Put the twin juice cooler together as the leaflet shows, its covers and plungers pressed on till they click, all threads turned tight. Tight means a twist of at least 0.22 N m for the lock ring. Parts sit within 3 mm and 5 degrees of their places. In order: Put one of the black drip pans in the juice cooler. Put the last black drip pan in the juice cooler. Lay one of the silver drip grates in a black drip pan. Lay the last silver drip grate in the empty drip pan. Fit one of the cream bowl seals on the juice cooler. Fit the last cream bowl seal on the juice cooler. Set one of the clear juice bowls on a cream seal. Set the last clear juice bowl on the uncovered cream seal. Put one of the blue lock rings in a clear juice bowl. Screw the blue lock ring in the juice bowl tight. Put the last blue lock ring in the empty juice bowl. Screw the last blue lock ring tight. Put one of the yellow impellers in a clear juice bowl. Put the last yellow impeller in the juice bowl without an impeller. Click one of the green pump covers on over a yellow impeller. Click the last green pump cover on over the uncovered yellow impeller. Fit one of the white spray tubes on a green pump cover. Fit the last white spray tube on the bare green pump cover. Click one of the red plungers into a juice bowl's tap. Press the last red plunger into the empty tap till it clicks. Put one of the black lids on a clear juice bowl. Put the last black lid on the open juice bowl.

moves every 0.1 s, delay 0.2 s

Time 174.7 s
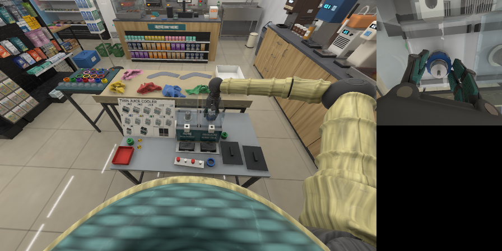C550 R538653406500600500410500543056e634565339 E501550

R498501500500544500500e500502500
R499501501500549500500e499503501
R499501500500549500500
R499501500500550500500e500499500
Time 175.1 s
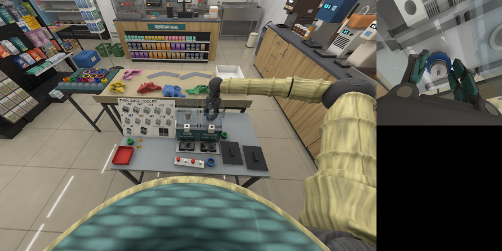C550 R538653406500600500432500574056e634564340 E501550

R499501500500552500500
R499501500500552500500e500500500
R499501500500552499500e499502501
R499501500500552499500
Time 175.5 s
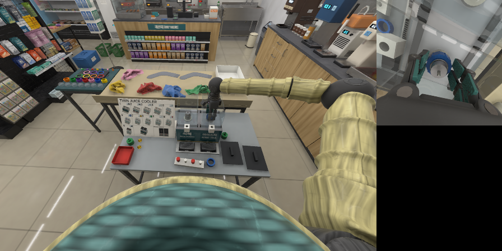C550 R538653406500600500502500600056e633564340 E501550

R500501500500552500500e498497501
R500501499500552500500e500502500
R500501499500552500500
R500501499500552499500e500499500
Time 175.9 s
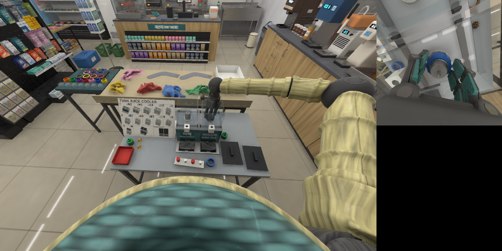C550 R538654407500600500573500569056e633564340 E501550

R499501499500552499500
R499501499500551499500e500499500
R499501498500550499500
R499501498500550499500e500499500
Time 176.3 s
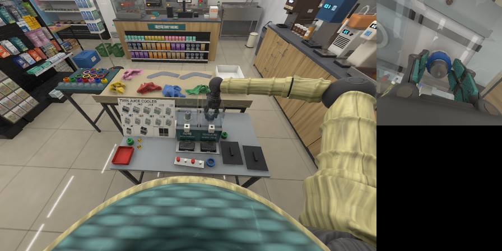C550 R539653407500600500600500497056e633563340 E501550

R499501498500549499500
R499501498499549500500e500500500
R499501498499549500500
R498501498499550500500e500500500
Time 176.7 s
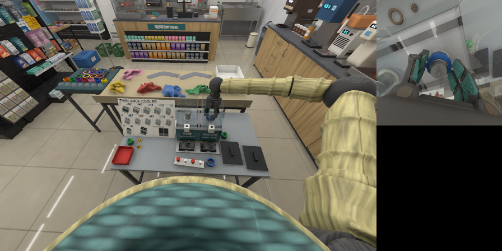C550 R539654407500600500570500429056e633563340 E501550

R498501498499550500500
R498501499499549500500e499501501
R498501499500536500500
R499501500500518500500
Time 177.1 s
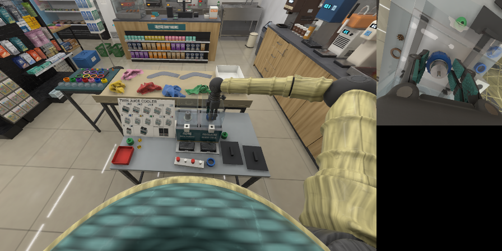C550 R539654406500600500505500400056e633562340 E501550

R500501499500506500500
hold
R500501499500503500509
hold
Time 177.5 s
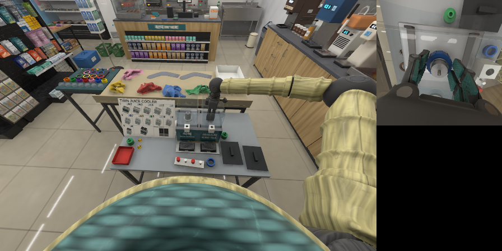C550 R539654406500600500474500403055e633562340 E501550

hold
hold
hold
R499494500
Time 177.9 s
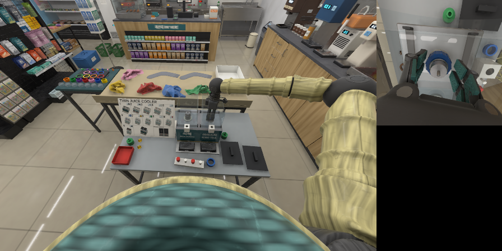C550 R539654406500600500473500404064e633562340 E501550

R499484500
R500469500e503487496
R500457500e503482495
R499451496e504477493
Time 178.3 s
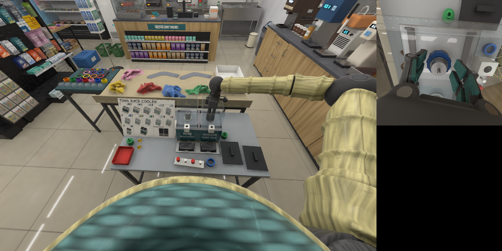C550 R539651406500600500472500404064e633560339 E501550

R499451490e506477491
R499460480499495499500e509482489
R499472470499487500508e512488487
R499483461500483500500e515493485
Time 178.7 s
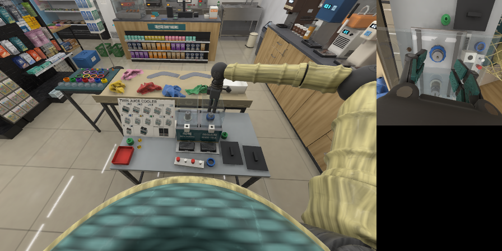C550 R539630404500600500472500404064e636551336 E501550

R499491454500482500500e516495484
R499494451499481500500e516497484
R499496451499481500500e516499484
R498500453499482500500e514501486
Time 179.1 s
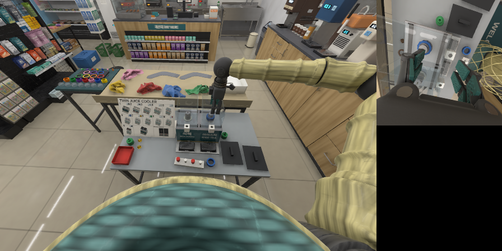C550 R538621388500600501494501400072e642547329 E501550

R498505455499482500500e512503488
R499513459499483500500e510507491
R498522461499486500500e509511494
R498532464499489500500e506513497
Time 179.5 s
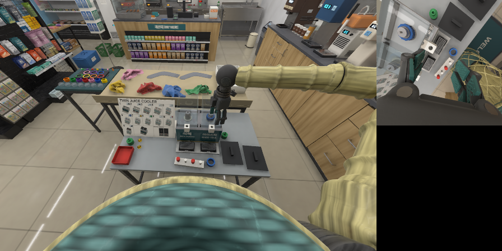C550 R538620368500600501522501402072e649547323 E501550

R499541468499491500500e506519499
R499545474499492500500e504522502
R499548478499492500500e502524504
R499550481500493500500e499526505
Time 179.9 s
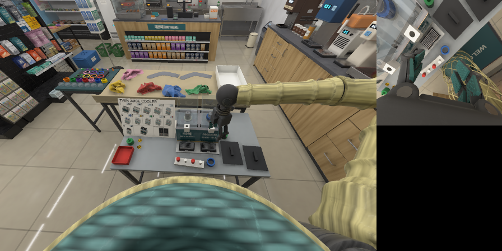C550 R538633352500600500539500408072e652553321 E501550

R499551484500493500500e498525506
R499551488e498526506
R500552493
R500553496
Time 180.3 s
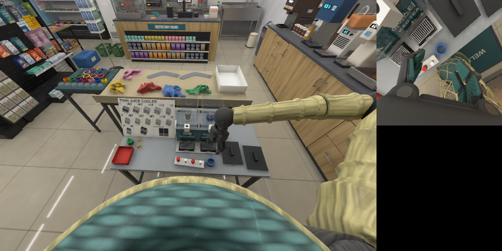C550 R537658343500600500550500413072e650567324 E501550

R500552498e494529506
R500544499e496529503
R500534499
R500520500
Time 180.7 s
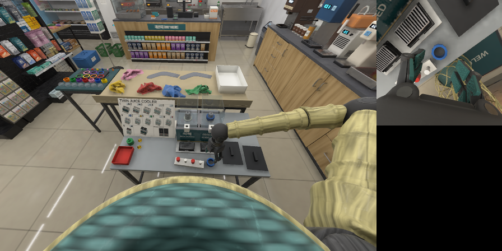C550 R537678342501600500550499413072e648576327 E501550

hold
R499501500
R500500500500499500500
R500501500
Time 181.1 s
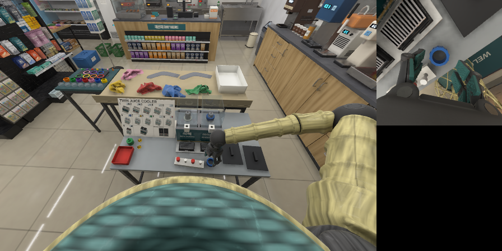C550 R537688342500600500550500413072e647582328 E501550

hold
hold
R500507501
R501514501
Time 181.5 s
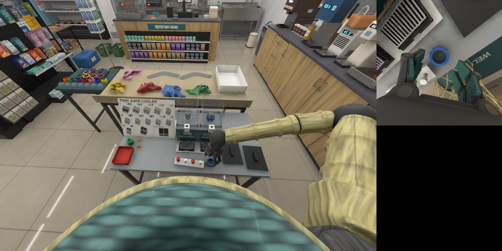C550 R537688342500600500551500414072e647582328 E501550

R501522501
R501526501
R501521500e499514499
R501513500e500511498
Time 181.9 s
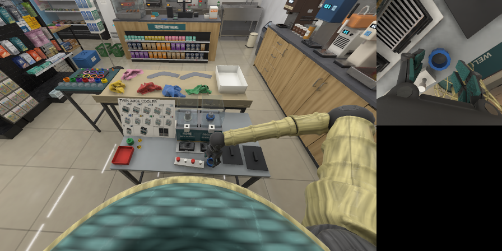C550 R538695342500600500551499414072e645585329 E501550

R500506500e499504500
hold
hold
R500501499500500501474
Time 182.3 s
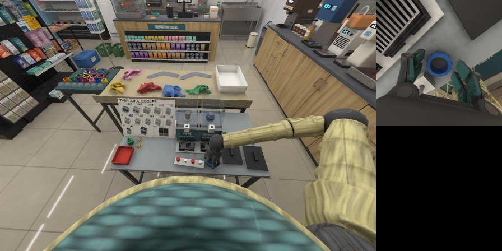C550 R538700342500600500551500414072e645589329 E501550

hold
hold
hold
hold
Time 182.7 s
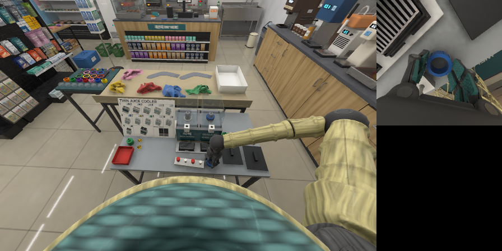C550 R538700342500600500551500414055e645589328 E501550

hold
R500490500
R499477501
R496463505500498499500
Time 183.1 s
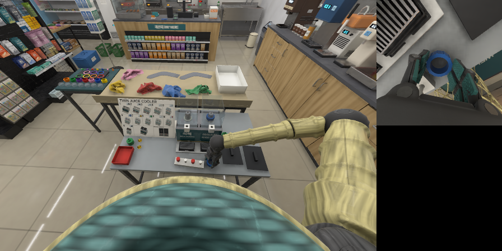C550 R538700342500600500551500414055e645589328 E501550

R493452510500495499500e501471503
R490448516500491500500e497470504
R488449519500489500500e496469506
R487449521500489500500e492469507
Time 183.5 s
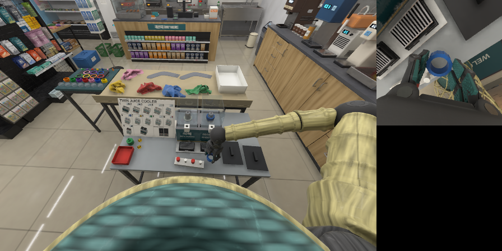C550 R536679346500600500557500418055e646576329 E501550

R488451521500489499500e492469507
R488450521500488500500e492470505
R487450521500488500500e492471505
R487451520500489500500e490473505
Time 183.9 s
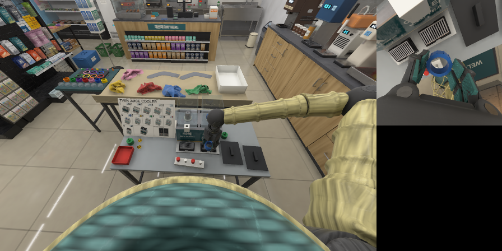C550 R531660354500600500569500427055e644566331 E501550

R487450521500489500500e488473505
R487450521500488500500e489475504
R487450521500488500500e487476505
R487452522500489500500e487477505
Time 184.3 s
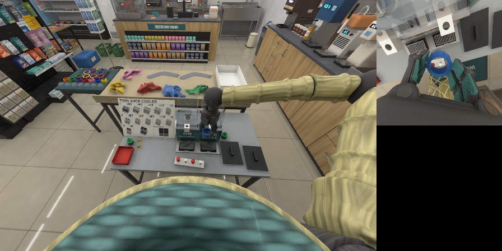C550 R525634364500600500582500443055e639551333 E501550

R486454523500488500500e486479506
R483463527500486500500e481483510
R482474531500485499500e478490514
R481487532501483500500e477498516
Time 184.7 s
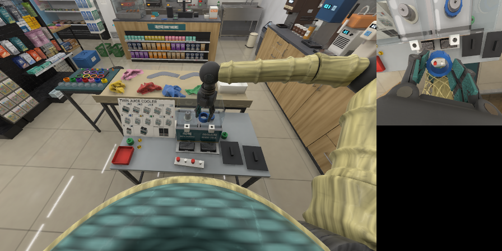C550 R520616373500600500590500457055e634543335 E501550

R482498530501482500500e478503516
R481505531501481500500e477506517
R480510532501481500500e475509518
R479513533501481500500e474511518
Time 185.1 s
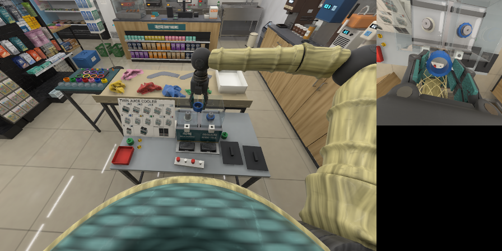C550 R512611386500600499598500482055e625541342 E501550

R480515534501481500500e474512517
R481517532501481500500e475513516
R483521528501482500500e478515514
R488533519501488500500e484519511
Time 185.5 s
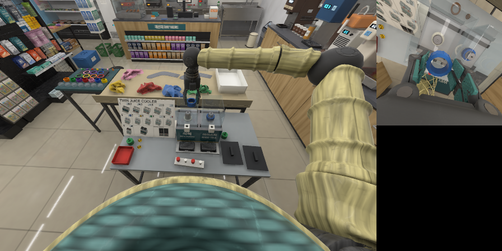C550 R503616401500600499599500511055e613546350 E501550

R494545511e491524508
R498542504
R500530501501497501500
R500516499500479501500e501511501
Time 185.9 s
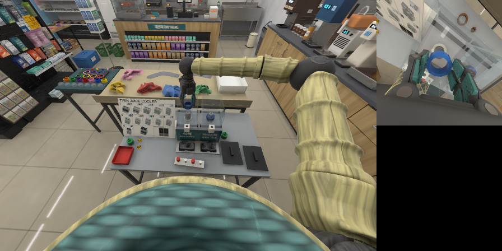C550 R499631409501600499597499526055e605554355 E501550

R500505499500460500500e502507500
R500501500500452500500e501504500
R500501500500451500500e501504500
R500501500500451500500e501504500
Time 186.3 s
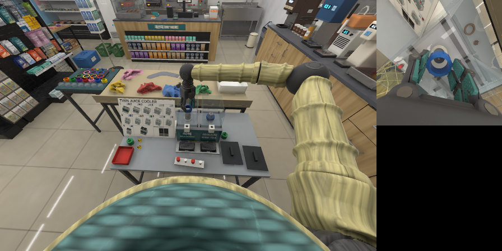C550 R499636409500600500579500562055e605559356 E501550

R499500499501451500500e501504500
R499500499501450500500e501504500
R500500500500450500500e501504500
R500501501500450500500
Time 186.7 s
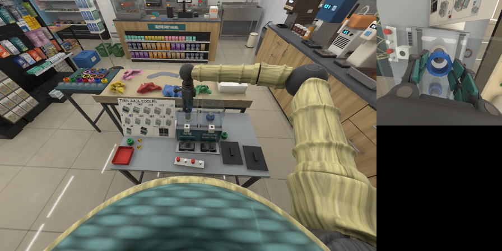C550 R498636408500600500516500599055e605561356 E501550

R499501500500451500500e500502500
R499500499500451500500e501506500
R500501499500450500500
R500501500500450500500e501504500
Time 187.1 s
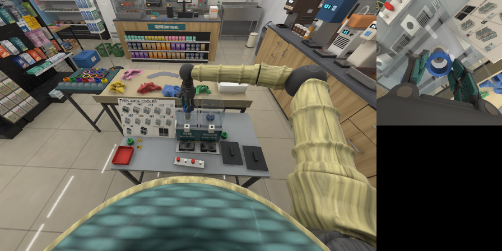C550 R498636409500600500444500583055e606561356 E501550

R499500500500450500500
R499501500500451500500e500502500
R499500500501451500500e501505500
R500500499500450500500
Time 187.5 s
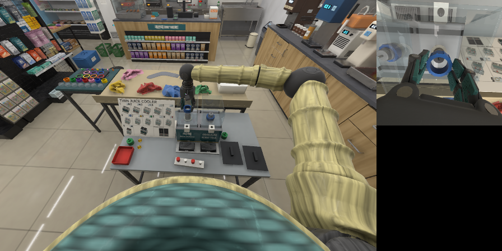C550 R498636409500600500402500521055e606563356 E501550

R500500499500450500500e500501500
R500501500500450500500e501506500
R500501500500457500500
R500500500500476500500
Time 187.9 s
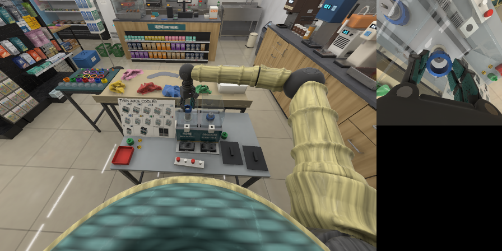C550 R498636408500600500414500449055e606564356 E501550

R499501499500492500500
hold
hold
hold
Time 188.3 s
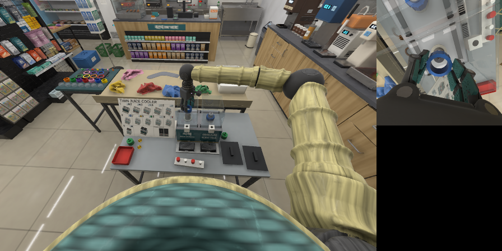C550 R498637409500600500434500424055e606565356 E501550

hold
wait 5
Re501508500
Re502516500
Re501514500
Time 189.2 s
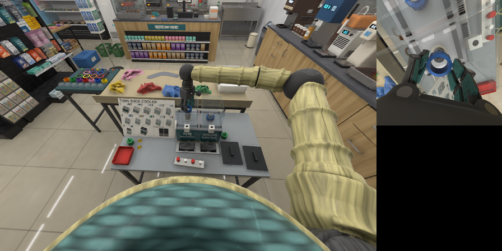C550 R498637409500600500434500425055e606565356 E501550

hold
hold
hold
hold
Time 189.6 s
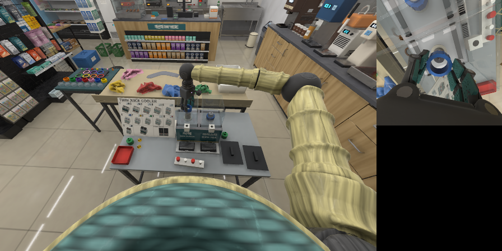C550 R498635408500600500434500425055e606569356 E501550

hold
R500509500500497500500
R500517499501494500500e501511500
R500519499501493501500
R501517500500494501500
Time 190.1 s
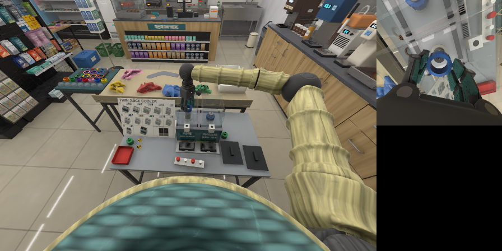C550 R498637409500600500436500424055e606569356 E501550

R501514500
R499511500
R499513500
R500517499e499512500
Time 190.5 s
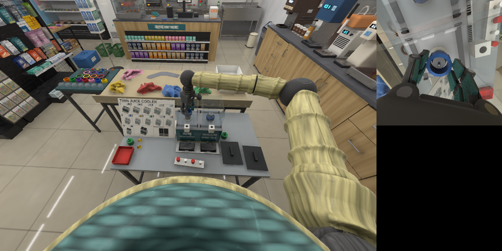C550 R499645408499600500442499419055e607574356 E501550

R500516499
R500511499500503500500
R499505500500521500500e500503500
R499501500500540501500e500504500
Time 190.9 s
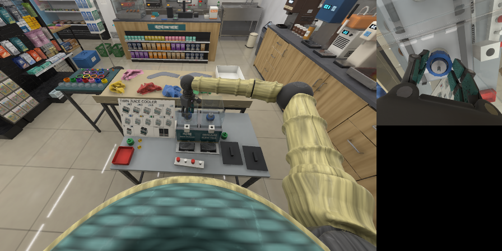C550 R499652408499600500442500419055e606578356 E501550

R499501500500548501500
R499501500499549501500e500501500
R499501500499550501500e502504499
R499501500500550501500e502505499
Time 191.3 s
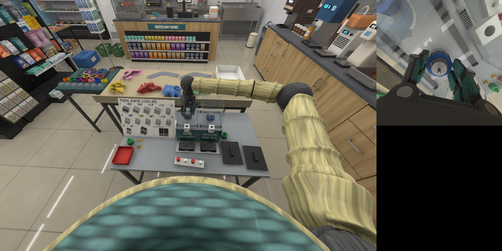C550 R499652408499600501410500456055e606578356 E501550

R499501500500549501500e501506499
R499501500500549501500
R500501500500550501500e502502499
R500501499500550501500e504506498
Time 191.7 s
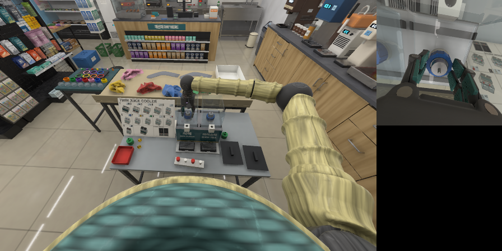C550 R499652408500600501404500529055e606579356 E501550

R500501499500550502500e502505499
R500501499500550502500e502503499
R499501499500549501500e501506499
R499501499500549500500
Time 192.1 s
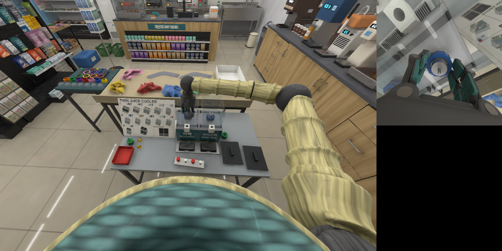C550 R499652408500600500451500587055e607580355 E501550

R499501499500550501500e502502499
R500501499500550501500e502505499
R500501499499549500500e501507499
R499501499499549500500
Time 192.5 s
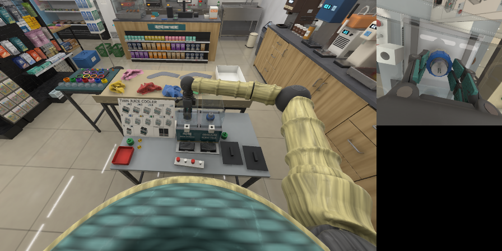C550 R499652408499600501523499597055e607582355 E501550

R499501499499550501500e499504500
R499501499499550501500e501506499
R499501499499550501500e501506499
R499501499499550501500e501506499
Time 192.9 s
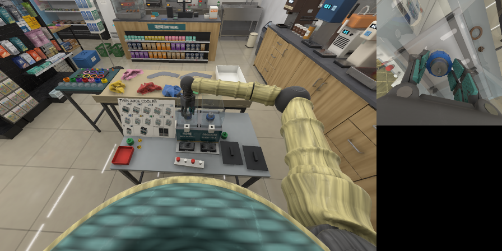C550 R499652408500600501583500555055e607583355 E501550

R499501499499549502500e501506499
R499501499499549502500e503506498
R499501499500550502500e503506498
R499501499500550502500e503506498
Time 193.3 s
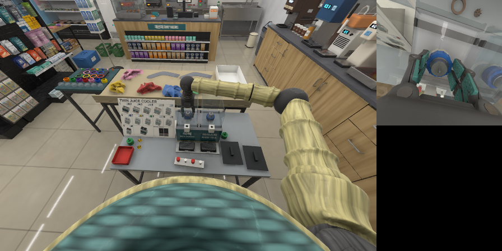C550 R499652408500600501599500483055e606585355 E501550

R499501499500550502500e502509498
R499501499500551502500e502508498
R499501499500552501500e502507498
R499501499500552501500e500508499
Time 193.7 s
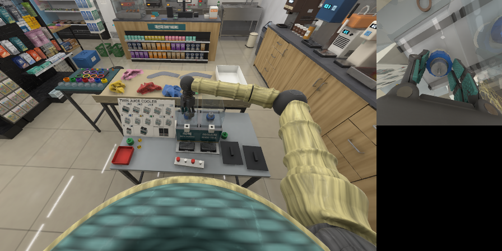C550 R499652408500600500560500420055e606587355 E501550

R499500499501542501500
R499500499501521501500
hold
R499500499500501500500
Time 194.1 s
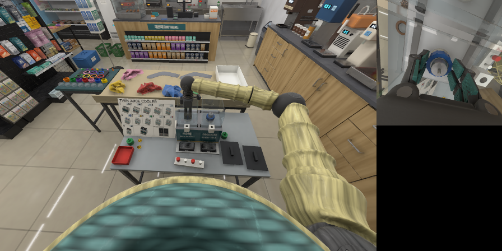C550 R499653408499600500491500400055e607589354 E501550

hold
hold
R498500499500499500510
R498500499500499500509
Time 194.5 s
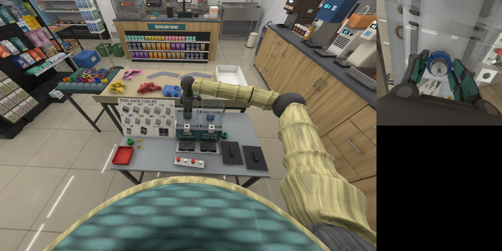C550 R499653408499600500486500401055e607589354 E501550

R499500500
hold
R500501500500490500500e501503499
R500501499501469500500
